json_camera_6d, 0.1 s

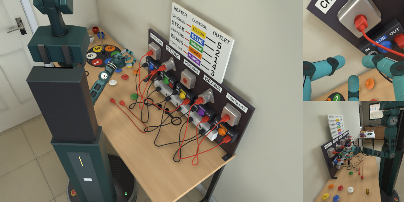R -127 -277 1614, 64 -34 69, -1 90 44, 31, tips 0 -24 153, 21 12 153, -20 12 152. Base. Camera 1308, 1 -68 -73
{"arm": {"position": [-0.127, -0.277, 1.614], "rotation": [0.769, 0.286, -0.571, -0.006, 0.898, 0.440], "gripper": 0.031, "thumb": [0.000, -0.024, 0.153], "index": [0.021, 0.012, 0.153], "middle": [-0.020, 0.012, 0.152]}, "base": [0.000, 0.000, 0.000]}

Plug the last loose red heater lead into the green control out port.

{"arm": {"position": [-0.136, -0.268, 1.625], "rotation": [0.802, 0.235, -0.549, 0.024, 0.906, 0.422], "gripper": 0.030, "thumb": [0.000, -0.024, 0.152], "index": [0.020, 0.012, 0.152], "middle": [-0.020, 0.012, 0.152]}, "base": [0.000, 0.000, 0.000]}
